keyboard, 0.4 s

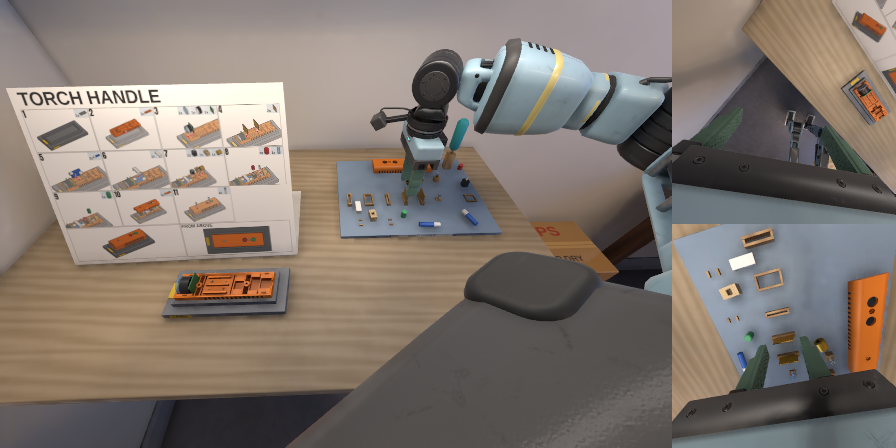R 162 351 437, 0 100 0, -3 0 100, 44. L -416 146 19, 0 100 0, 83 0 56, 110. Base. Head -34 48. Camera 411, 0 74 67, 100 0 0

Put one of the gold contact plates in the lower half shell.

R> f4
